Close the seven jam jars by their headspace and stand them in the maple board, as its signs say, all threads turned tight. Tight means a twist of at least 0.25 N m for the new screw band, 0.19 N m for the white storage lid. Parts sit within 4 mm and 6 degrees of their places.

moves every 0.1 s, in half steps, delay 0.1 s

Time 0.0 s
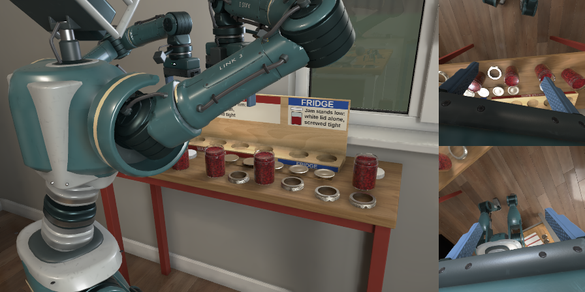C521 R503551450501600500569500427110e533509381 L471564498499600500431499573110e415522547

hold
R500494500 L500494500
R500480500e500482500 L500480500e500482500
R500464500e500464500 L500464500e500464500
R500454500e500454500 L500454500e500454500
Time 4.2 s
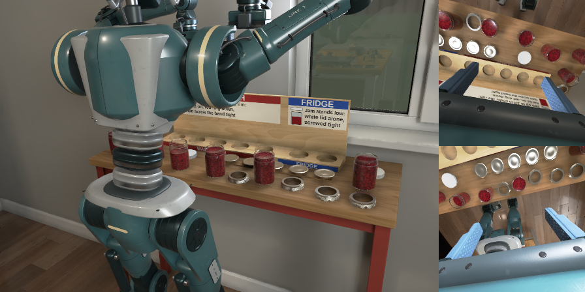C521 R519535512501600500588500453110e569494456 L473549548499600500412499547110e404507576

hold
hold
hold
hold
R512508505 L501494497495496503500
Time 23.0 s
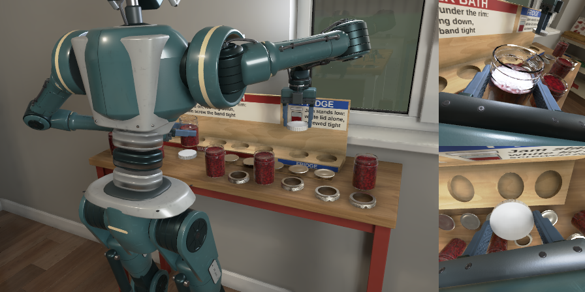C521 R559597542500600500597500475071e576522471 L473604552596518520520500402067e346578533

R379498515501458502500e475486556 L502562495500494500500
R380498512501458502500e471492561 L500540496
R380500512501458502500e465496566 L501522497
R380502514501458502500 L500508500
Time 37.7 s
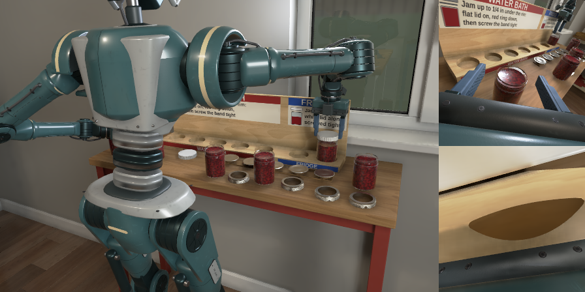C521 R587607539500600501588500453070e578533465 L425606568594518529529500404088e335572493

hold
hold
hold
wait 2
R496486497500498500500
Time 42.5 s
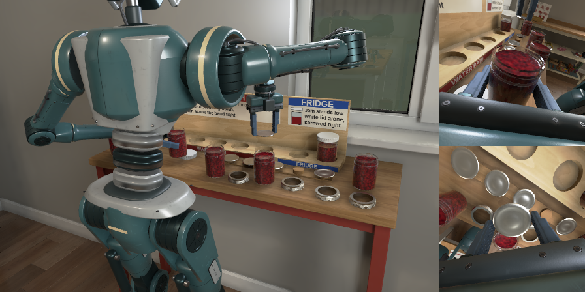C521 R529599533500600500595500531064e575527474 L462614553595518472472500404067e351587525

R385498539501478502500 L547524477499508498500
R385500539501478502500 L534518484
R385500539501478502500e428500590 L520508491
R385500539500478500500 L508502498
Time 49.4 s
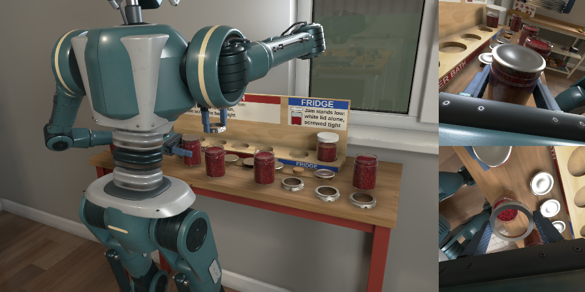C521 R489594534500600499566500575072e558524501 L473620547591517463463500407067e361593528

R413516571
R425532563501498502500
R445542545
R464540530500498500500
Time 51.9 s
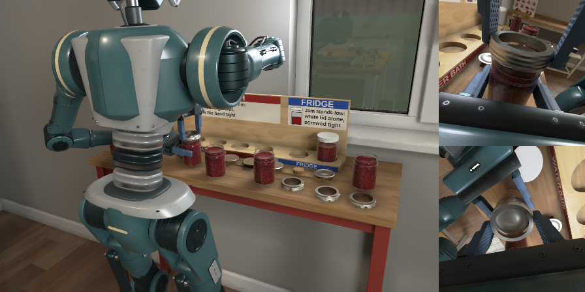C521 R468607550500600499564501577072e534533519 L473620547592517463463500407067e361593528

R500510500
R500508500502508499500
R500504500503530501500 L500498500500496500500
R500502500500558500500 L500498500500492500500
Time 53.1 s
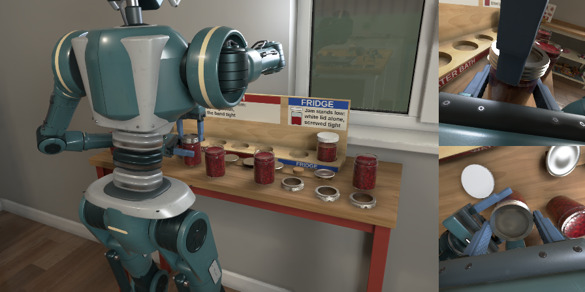C521 R468609550499600500584500446072e535536518 L474620548597517481480500402068e357593522

R500502500499612498500 L499498503500486500500
R502502499499612498500 L499496503500486500500
R502502499499612498500e498498501 L501498502502486499500
R502502499499610498500 L501498502502486499500
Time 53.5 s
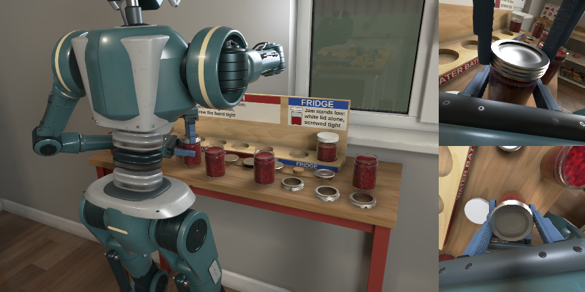C521 R467609551499600500516500401072e535538518 L474620549598517491491499400068e355593518

R500502500499610498500 L499498503502486499500
R500502500497612499500 L498498501502486499500
R502502499497612499500 L499496503502486499500
R502502499497612499500 L499496503502486499500
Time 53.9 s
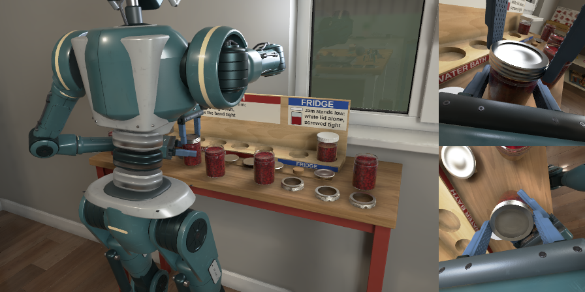C521 R468610551500600501438501422072e535538518 L474620549599517502502499400068e354593515

R502502499497612499500 L499496503502486499500
R500502500497612499500 L499498503502486499500
R500502500497612499500 L498498501500486500500
R502502499499612498500 L500498500500486500500
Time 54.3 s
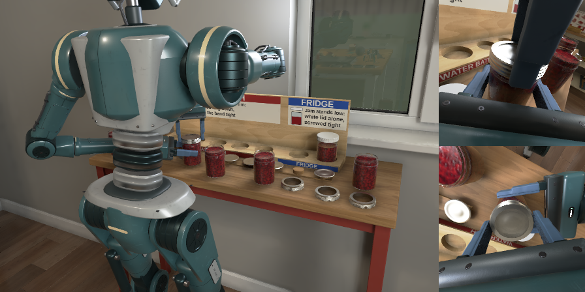C521 R468610551500600500400500494072e535540518 L474620550598517512512500401068e354593512

R502502499499612498500 L501498502499486498500
R502502499499612498500 L499498503499486498500
R500502500499612498500 L496498502500486500500
R500502500499606498500 L498496501500486500500
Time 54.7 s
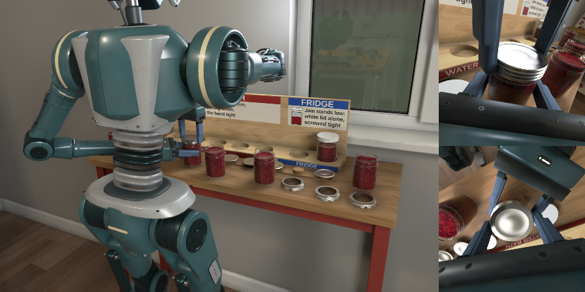C521 R468610551500600500437500577072e535543517 L474620550596517524524500403068e353592510

R502500499499594498500 L499496503500488500500
R502500499499578498500 L498496501502490499500
R500502500499552498500 L498498501
R502502499499530498500 L500498500500496500500
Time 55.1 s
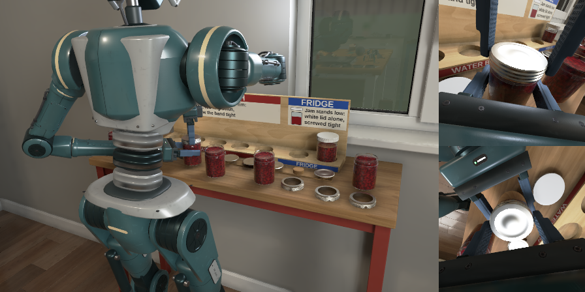C521 R468610551499600500491500600072e536545517 L474620551593517531532500405068e352592512

R502500499500520500500
R500502500500514500500 L498498501
hold
hold
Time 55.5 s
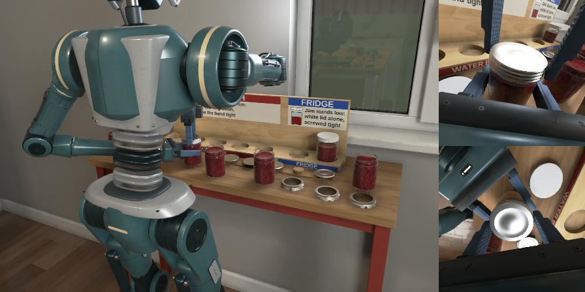C521 R468610550499600500508500600072e536545517 L474620551593518532532500405068e352591513

hold
R500500500500504500510
R500500500500504500508
R500500500500500500500
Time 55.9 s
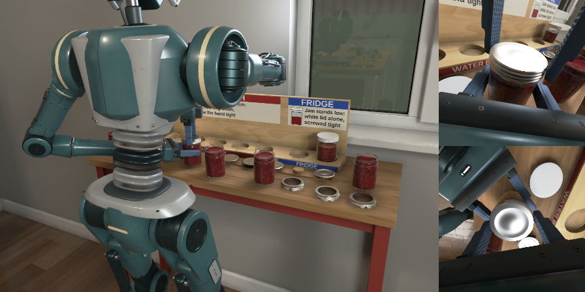C521 R468610550499600500509500600077e536545517 L474619551593517533533500406067e352591513

R500500500500474500500
R500500500500440500500
R497500499502420499500e497484504
R497500499501414502500
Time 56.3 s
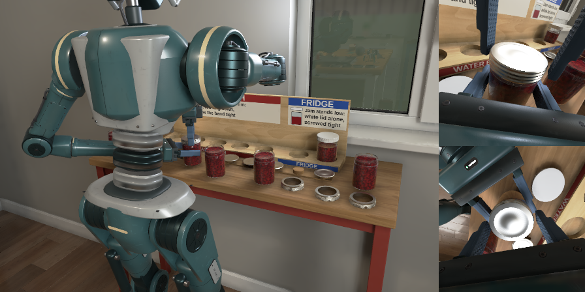C521 R468611551500600500480500598080e535544517 L474620551593517533534500406067e352591512

R499498498501412502500
R503500501500412500500
R500500500500414500500
R498500501501416502482
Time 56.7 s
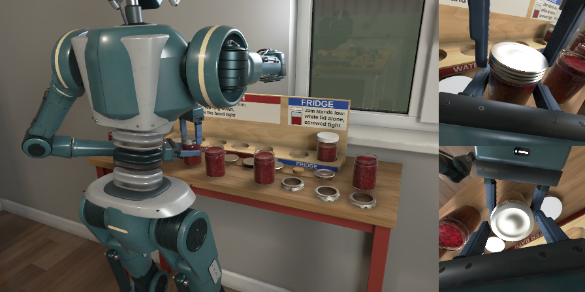C521 R468611550500600500430500571080e535542517 L474620551593518533534500406067e352591512

R500498500501440502500
R500500500500474500500
hold
hold
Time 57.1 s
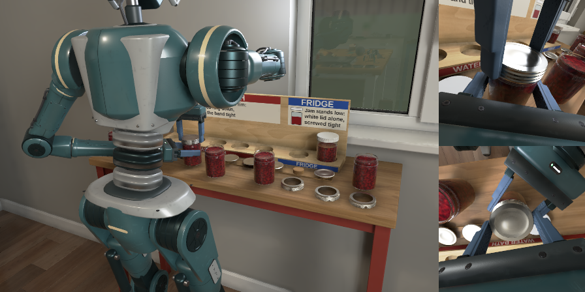C521 R468611551500600500406500535071e535541518 L474620551593517533534500406067e352591512

R501500497500506500500
R501500497500514500500
R500500500500520500500
R500500500500522500500
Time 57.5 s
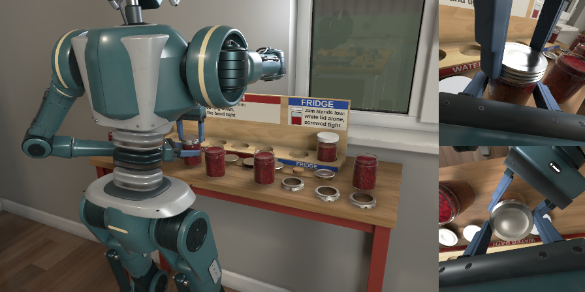C521 R468611551500600500408500539070e535541518 L474620550593517532533500406067e352591512

R500500500500524500500
R499500498500526500500
R500500500500498500500 L500498500500500500500
L500498500500496500500
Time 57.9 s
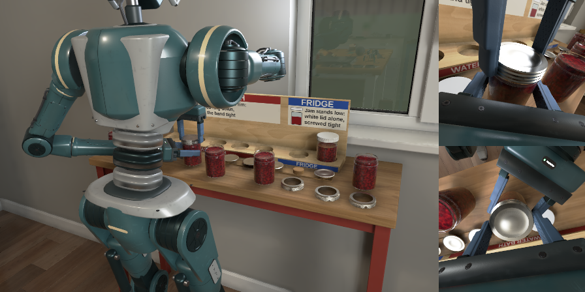C521 R468611550500600500414500551071e535542518 L474620550594518530531500405068e352591513

hold
L501498497499502498500
hold
L499500498500502500515
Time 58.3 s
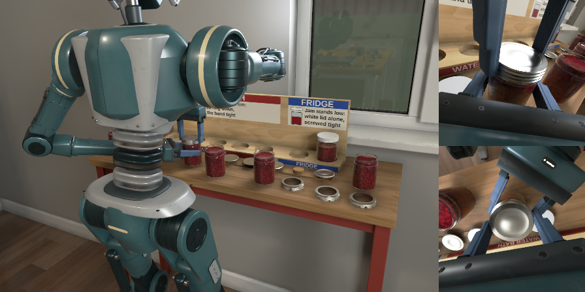C521 R468611551500600500412500548070e535542518 L474620550593518532533500405067e352591513

hold
R500496500 L499498498
R500480500500498500500 L487496493
R501464502500494500500 L471494488500502500506
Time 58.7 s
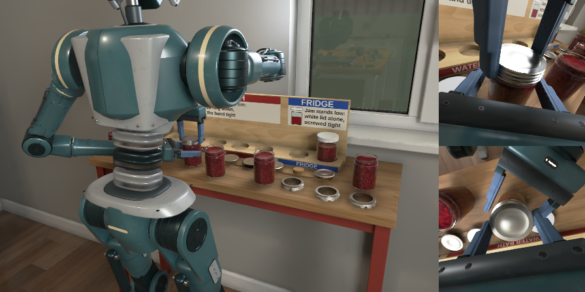C521 R468611551500600500412500547070e535542518 L474619550593518531532500405082e352591513

R510450506500472500500 L443490478
R521442509498446501500 L417480476
R534454516496422502500 L412462492500502500500
R544472524496406502500 L423442514500504500500
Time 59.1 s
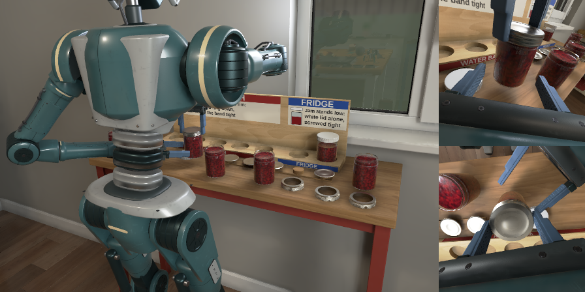C521 R471600552500600499402500520070e538536517 L459616546593518531531500405088e346585489

R552488529496396500500 L429428533499506498500
R556494529497396499500 L427424546501508497500
R555498527497396499500 L419444557502508499500
R556498529497396499500 L409470564500506500500
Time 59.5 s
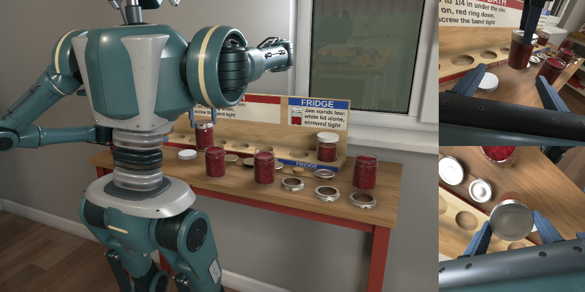C521 R481598557502600496411500455070e541534515 L444603553595518527527500404088e338575490

R554498530498396496500 L402486570499506498500
R554498530500398496500 L398494572501506497500
R554498530500398496500 L399498574502506499500e493498533
R554496530500398496500 L397498575500506500500e497504542
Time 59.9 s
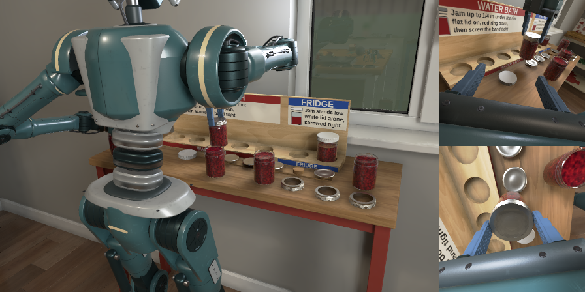C521 R493599564507600498468501405070e544533514 L423599567596518522522500403088e335572491

R553496531501398497500 L399500574500506500500e506516545
R551498532501400497500 L404504567499506498500
R546506527503404496500 L424510554
R541514526503408496500 L446518540502502499500
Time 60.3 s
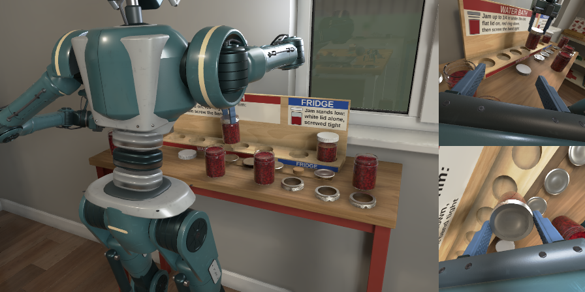C521 R505599571510599505542500409070e548532511 L401600582597518517517499401088e335574501

R530518518503424496500 L470518525
R520514512504446498500 L484514513500502500500
R513508507502466499500 L492508506
R506504503500480500500
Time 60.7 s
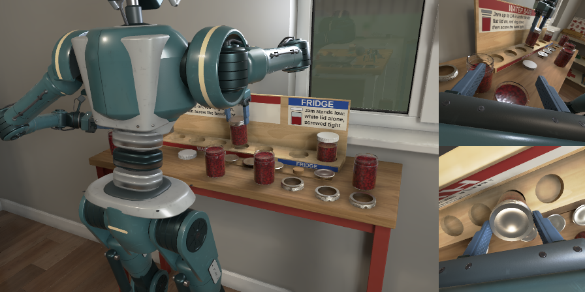C521 R512603576507599512585500448070e552535508 L393604588597517515515500401088e336574508

R503500501500490500500
hold
hold
hold
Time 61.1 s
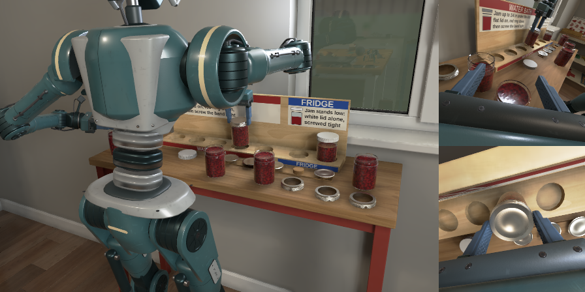C521 R513603576506599512589500454070e552535508 L393604588597517515515500401088e336574508

hold
hold
R496496500
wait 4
R499498498
R498498496
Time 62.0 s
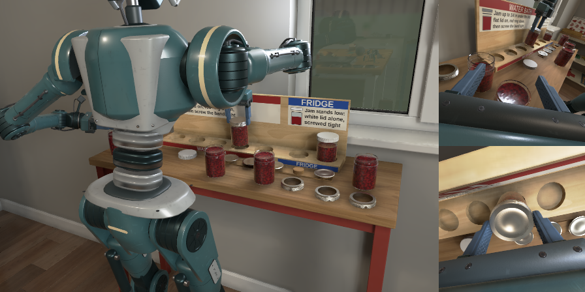C521 R512603576506599512589500454070e551535508 L393604588597517515515500401088e336574508

R500502496
R501504497
R498504496
R496502497
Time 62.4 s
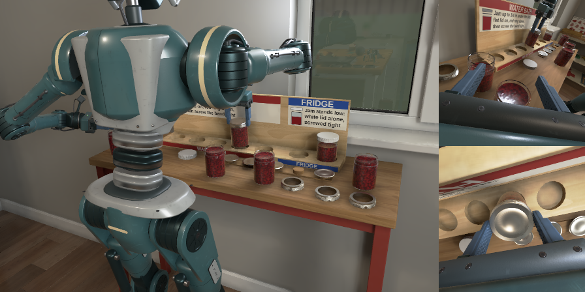C521 R512604575506599512589500454070e552535508 L393604588597517515515500401088e336574508

R497500495
R498498496498500501500
R500500500495500503500
R499502503493498504500
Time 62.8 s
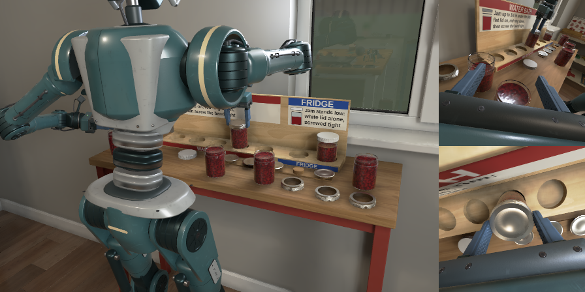C521 R512605575506599511589500454070e551536508 L393604588597517515515500401088e336574508

R502504504493500504500
R502504504493500504500
R501504506493500504500
R501504506495500503500
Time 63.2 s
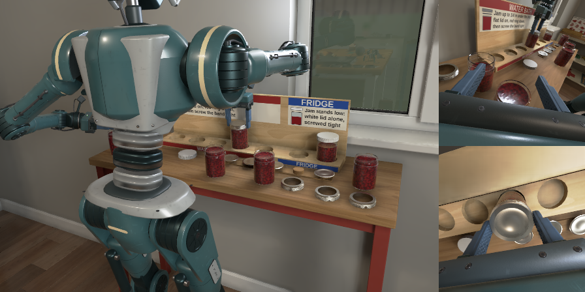C521 R512606576503600506589500454070e550537509 L393604588597517515515500401088e336574508

R503506505496500505500
R502506504
R501508502498500501511
hold
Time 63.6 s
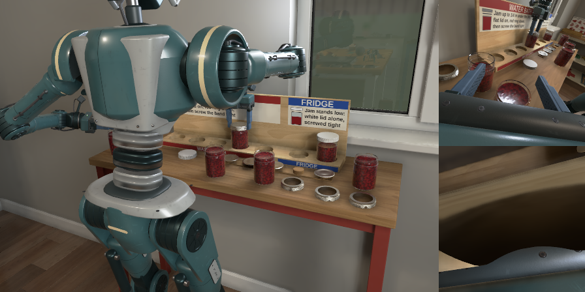C521 R513608577501600503589501454070e548539510 L393604588597517515515500401088e336574508

hold
hold
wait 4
R501502502
hold
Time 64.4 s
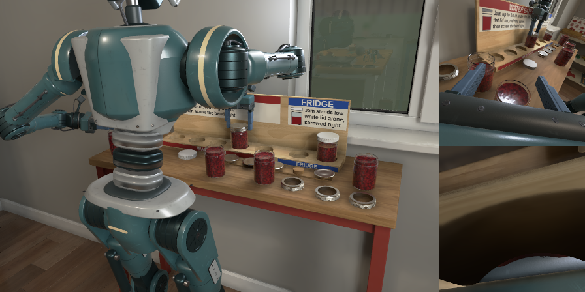C521 R513609577501600502589500454081e548539510 L393604588597517515515500401088e336574508

hold
hold
R501484497500498500500
R504470491500494500500
R509458470500480500500
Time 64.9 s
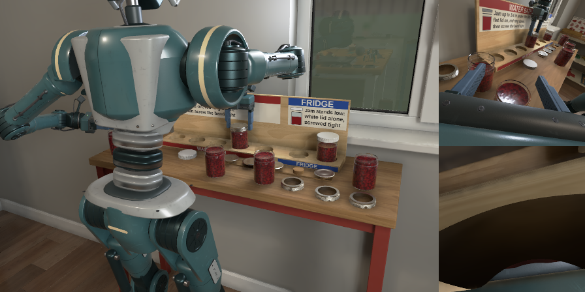C521 R513608577501600502589500454081e548539510 L393604588597517515515500401088e336574508

R513456448500466500495
R519472424498456501500
R523500411498448501500e558488439
R521538416498444501500e548504445
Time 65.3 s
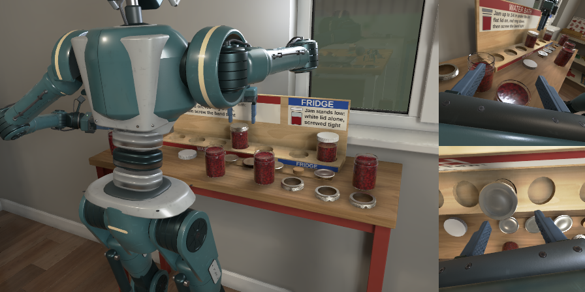C521 R516600566500600502597500476076e557534503 L393604588597517515515500401088e336574508

R517566430498444501500
R515582438497446499500
R514580445499450498500
R509568457500460500500
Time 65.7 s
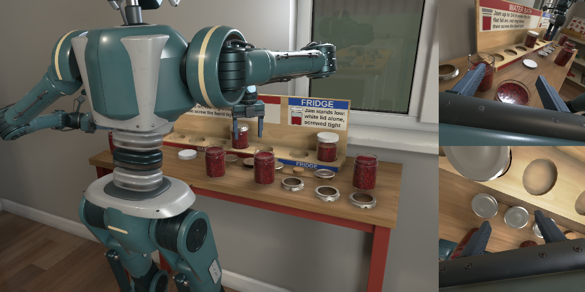C521 R520612550500600501598500518076e566538492 L393604588597517515515500401088e336574508

R507548471498470501500
R507528483500482500500
R503516489500490500500
hold
